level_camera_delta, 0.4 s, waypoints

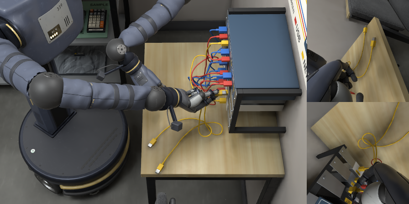R 159 1204 819, 91 -8 40, 5 99 10, 0, tips 15 38 123, 16 59 125, 7 45 63, -10 42 56, -22 41 51. L -23 1314 891, 46 86 23, -42 -2 91, 15, tips 17 -25 107, 17 -68 107, 7 -44 74, -10 -40 66, -22 -39 60. Camera 1394, -2 84 55, 100 3 0

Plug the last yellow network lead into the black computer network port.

R502499535502507503501t505532484i507468483m500499501r500500500l500500500 L499501500498496501501t500500500i500500500m500500499r500500500l500500500
